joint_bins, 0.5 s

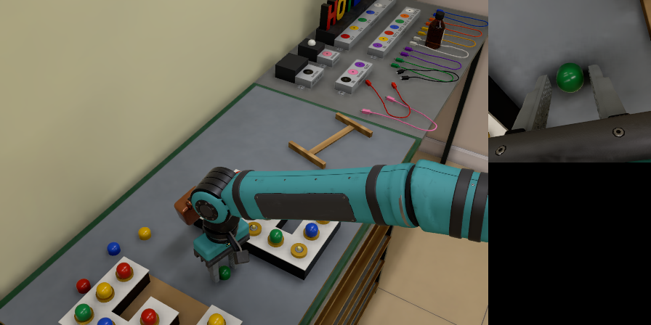R joints -9 14 100 0 65 19, 765 107 31, 0 0 -100, 19 98 0, 41. Camera 309 613 927, 46 -59 -66, -80 -60 -2

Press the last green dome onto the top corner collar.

128 129 128 128 127 130 33
